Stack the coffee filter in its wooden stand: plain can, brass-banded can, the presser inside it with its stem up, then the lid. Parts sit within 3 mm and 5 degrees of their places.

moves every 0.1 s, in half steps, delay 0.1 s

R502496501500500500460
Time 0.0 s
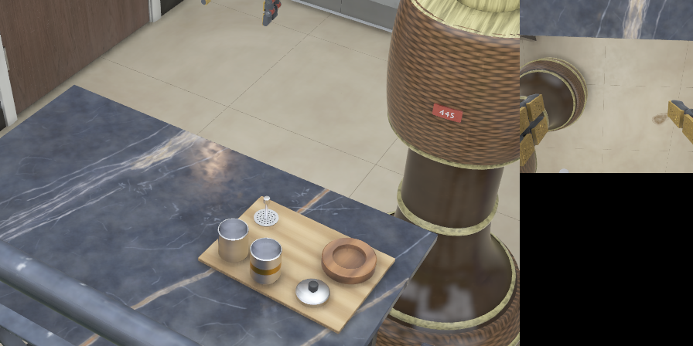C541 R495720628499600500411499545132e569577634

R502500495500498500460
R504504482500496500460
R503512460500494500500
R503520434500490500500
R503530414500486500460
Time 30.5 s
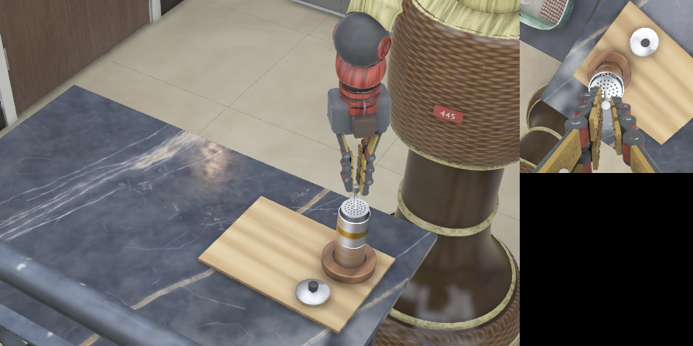C541 R547738521506600501401506486010e583591579

R501544503
R503546503
R501540503
R501528503
R499516502
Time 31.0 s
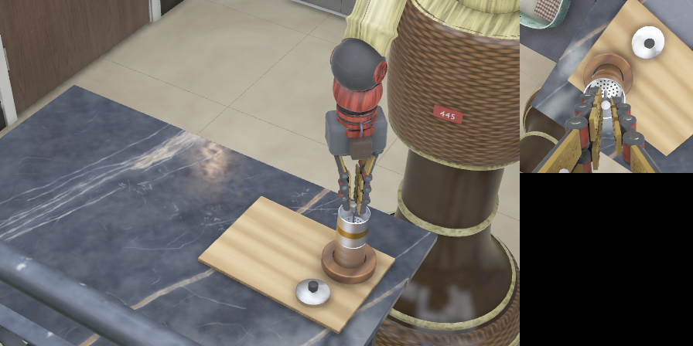C541 R547749521506600501401506486010e580597575

R499504502
R501500503500500500510
R501498503500500500506
R499498502
hold
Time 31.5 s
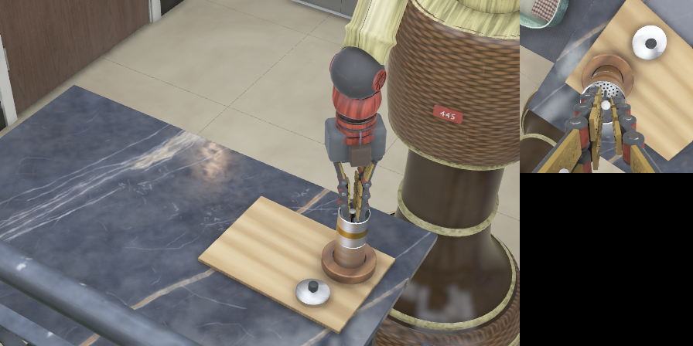C541 R547751521506600501401506486010e579599574

hold
hold
hold
hold
R498488499
R495476496500500500526
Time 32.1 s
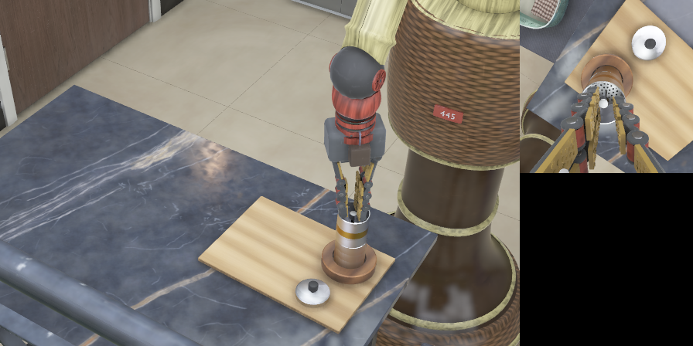C541 R547751521506600501401506486016e579599574

R481470479499500502500
R465474460500500504500
R447490442499500506500
R440512432499500506500
R446536439499500506500
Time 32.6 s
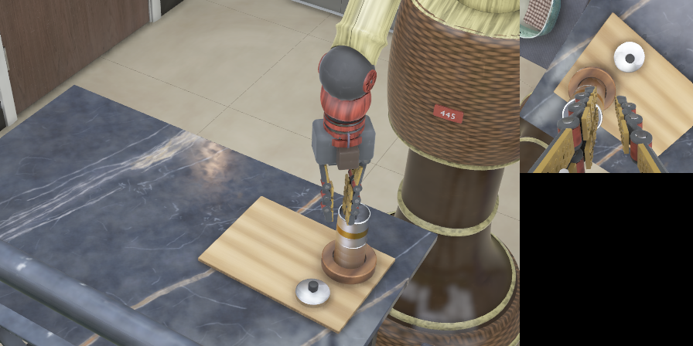C541 R539747511503600501401503486024e578600572

R459558454498500505500
R477576477
R491584491
R499578502
R503564503
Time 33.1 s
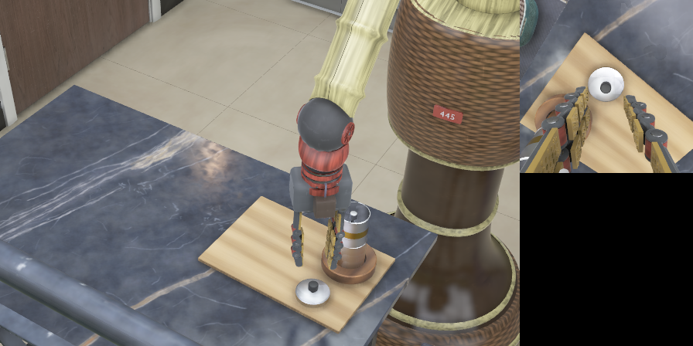C541 R531764502500600501401500486042e571616562

R501542503
R501526503
hold
hold
R501496503
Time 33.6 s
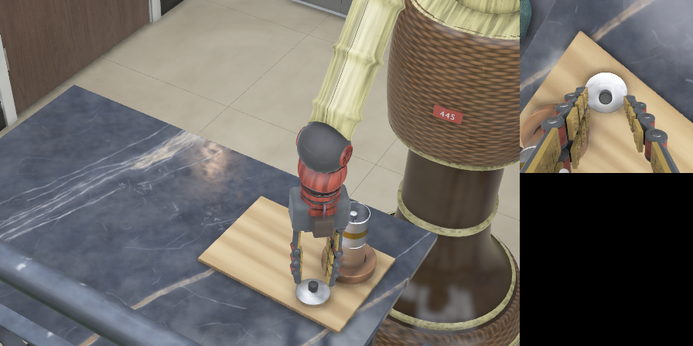C541 R531773502500600500401500486042e569624559

hold
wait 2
R502510501500500500485
R503524499
R502530501
R500522500
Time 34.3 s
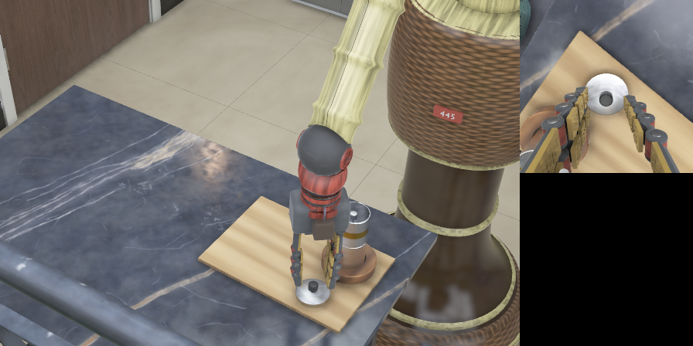C541 R532777502500600500401500486042e569627558

R501510503
hold
R499496502
R499498502500500500473
hold
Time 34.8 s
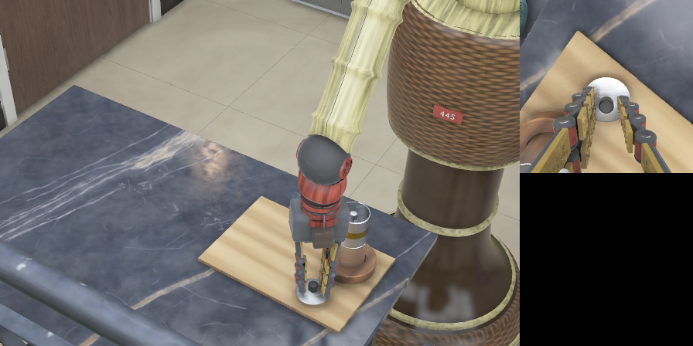C541 R532779502500600500401500486026e568628557

hold
hold
hold
hold
hold
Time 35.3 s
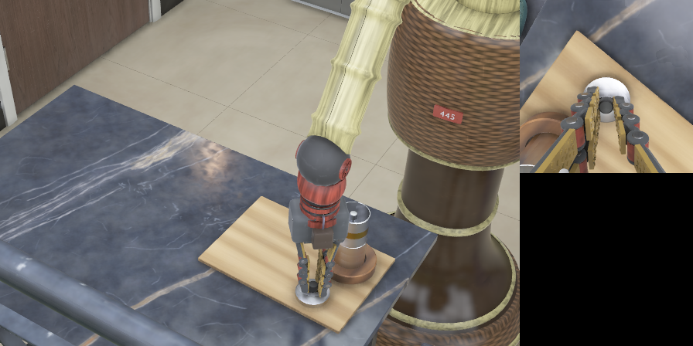C541 R532780502500600500401500486016e568629557

hold
R502482501
R502464501
R501436503
R503414508
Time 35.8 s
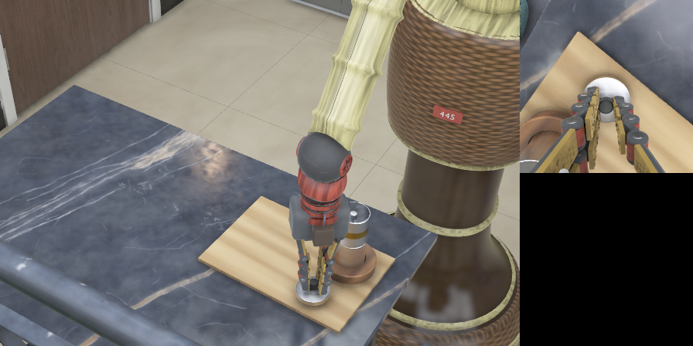C541 R532777502500600500401500486015e569626558

R507394510
R513388515
R521388522
R529396533
R544420548
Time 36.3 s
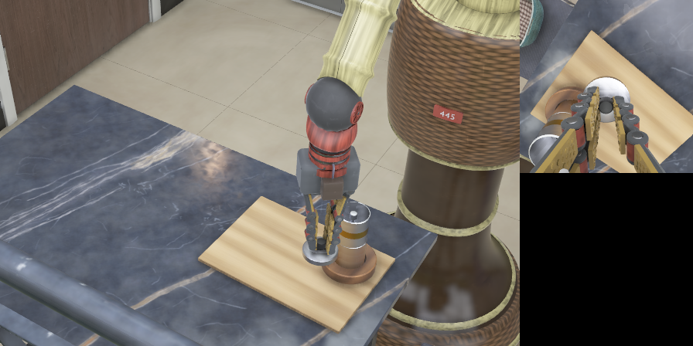C541 R534752505499600499401499486015e575607567

R554448561
R557476564
R549492557
R535504540
R519510521
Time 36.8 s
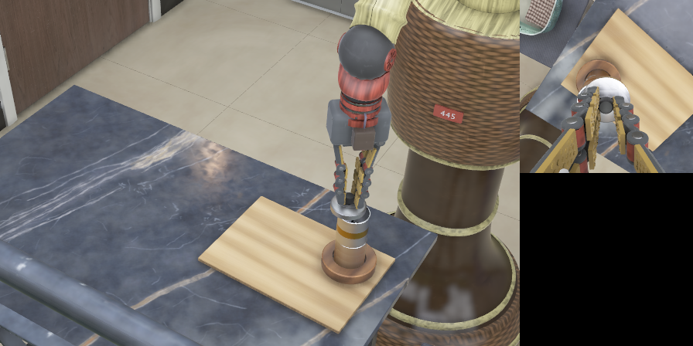C541 R546741518499600499401499486015e584593577

R508508508
hold
hold
hold
R500496504
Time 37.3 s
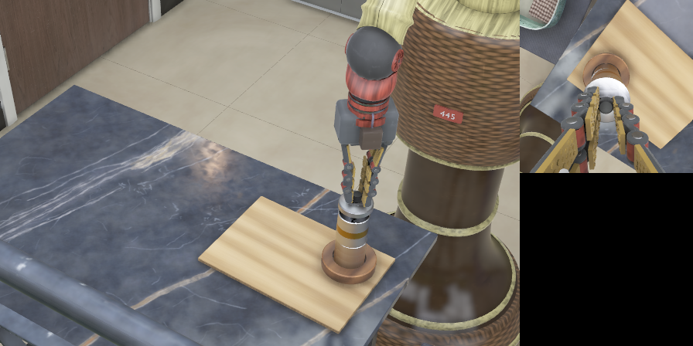C541 R549743520500600500401500486015e584592578

hold
R499502502
R499510502
R498518504
R498520504
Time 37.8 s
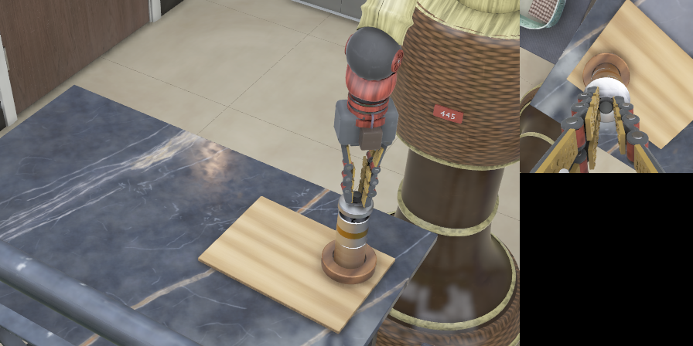C541 R549744521500600500401500486015e584594577

R499516502
R501512503
R501508503
R501504503
R499500502500500500521
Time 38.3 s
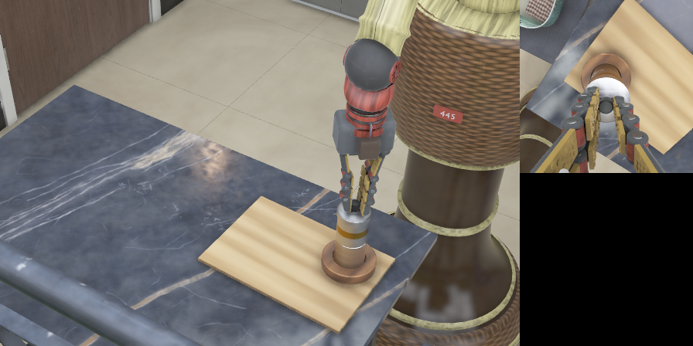C541 R549748521500600500401500486015e583596575

hold
hold
hold
hold
hold
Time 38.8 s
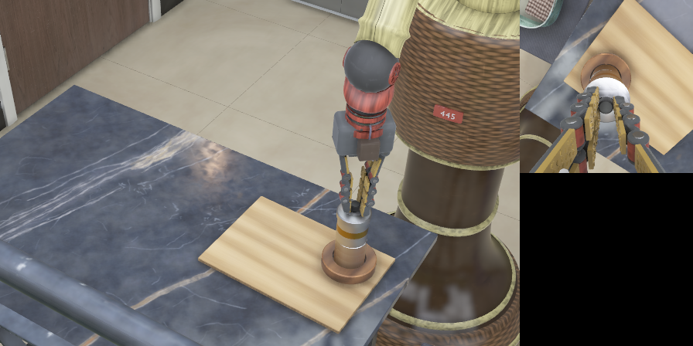C541 R548749521500600500401500486019e582596575

hold
hold
hold
hold
R502486501500500500540
R502474501500500500540
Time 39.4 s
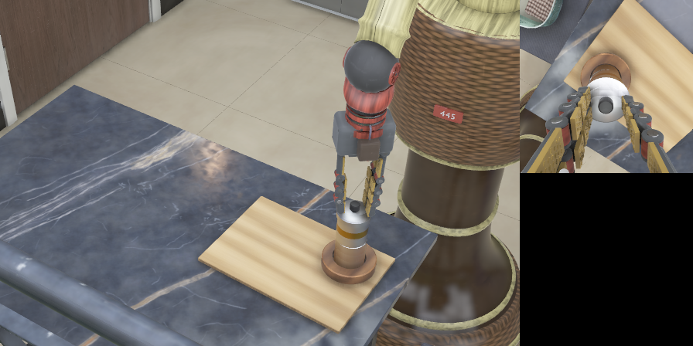C541 R548749521500600500401500486036e582596575

R499452502499500502540
R498434504500500500540
R499416502500500500540
R501414503500500500540
R500424500500500500540
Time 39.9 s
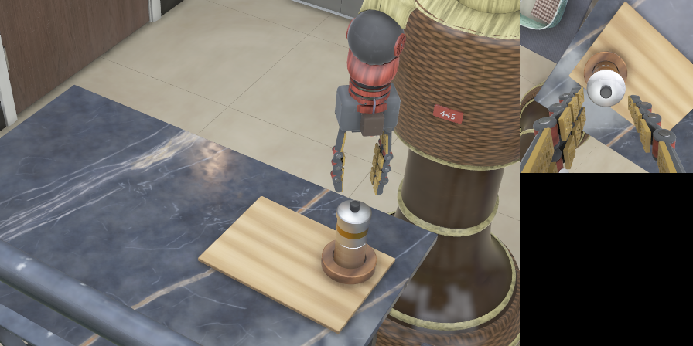C541 R549734521499600500401499486057e586589580

R500440500501500498539
R499458502
R499474502
R499486502500500500500
hold
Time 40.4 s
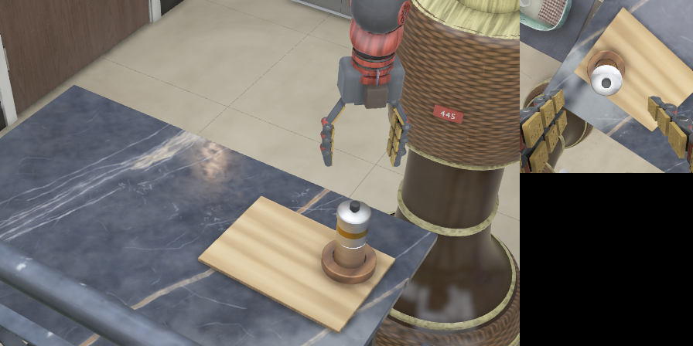C541 R549723521500600500401500486100e589582586

R501496503
hold
hold
hold
hold
